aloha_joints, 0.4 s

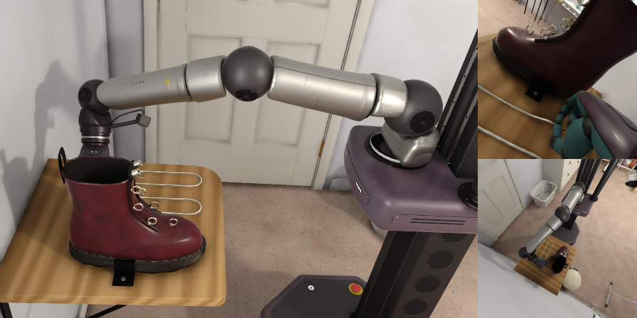R joints -2 81 -34 38 -110 -85 65, 689 20 23, -6 -1 -100, 2 100 -1, 0, tips 18 37 106, 19 53 108, 6 44 63, -10 42 57, -22 42 52. Torso joints 651. Base. Camera 507 815 748, -10 -80 -59, -99 5 11
[-0.042, 1.407, -0.586, 0.663, -1.928, -1.476, 1.134, 0.00, 0.018, 0.037, 0.106, 0.019, 0.053, 0.108, 0.006, 0.044, 0.063, -0.010, 0.042, 0.057, -0.022, 0.042, 0.052, 0.651, 0.000, 0.000, 0.000]

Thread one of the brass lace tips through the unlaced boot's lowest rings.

[-0.267, 1.113, -0.681, 1.118, -2.170, -1.475, 0.636, 0.00, 0.018, 0.040, 0.105, 0.020, 0.049, 0.105, 0.006, 0.044, 0.063, -0.011, 0.042, 0.057, -0.022, 0.042, 0.052, 0.652, 0.000, 0.000, 0.000]
